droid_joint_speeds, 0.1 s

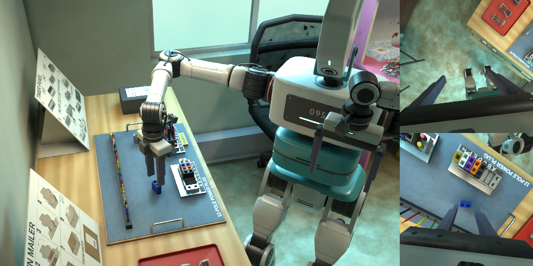R joints 110 82 -111 109 -88 88 49, 385 -429 78, 0 1 -100, 38 93 0, 51. L joints 135 35 -98 106 -50 98 -109, 350 130 314, 0 0 -100, 0 -100 0, 128. Torso joints 312. Base. Camera 1253 233 1035, -71 -40 -58, -51 86 2

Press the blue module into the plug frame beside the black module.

[-0.03, -0.02, -0.01, -0.04, -0.01, -0.03, -0.01, 0.60, 0.00, 0.00, 0.00, 0.00, 0.00, 0.00, -0.01, 0.00, 0.000, 0.000, 0.000, 0.00]
